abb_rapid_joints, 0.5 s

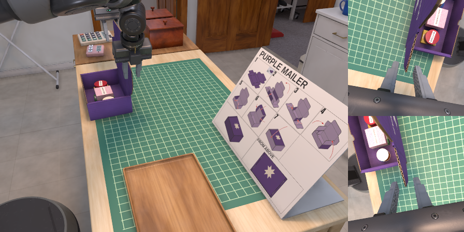R joints 111 34 -119 97 -54 21 -103, 568 -209 188, 3 30 -95, 98 -18 -2, 29. L joints 109 14 -124 72 -52 38 -124, 627 126 189, -7 -29 -95, -99 16 2, 29. Torso joints 773. Base. Camera 259 -1010 624, 41 70 -58, 86 -50 0
T_ROB_R: MoveAbsJ [110.8,34.3,-118.6,96.7,-54.0,21.3,-103.5], vmax, fine, tool0;
T_ROB_R: g_MoveTo 29.3;
T_ROB_L: MoveAbsJ [108.6,14.5,-123.8,71.7,-52.4,37.7,-124.2], vmax, fine, tool0;
T_ROB_L: g_MoveTo 28.9;
Set_torso [773.2];
Set_base [0.0,0.0,0.0];

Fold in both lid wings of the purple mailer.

T_ROB_R: MoveAbsJ [109.8,32.2,-118.2,96.0,-53.2,20.4,-101.7], vmax, fine, tool0;
T_ROB_L: MoveAbsJ [107.8,13.5,-122.7,72.4,-52.0,36.2,-122.4], vmax, fine, tool0;
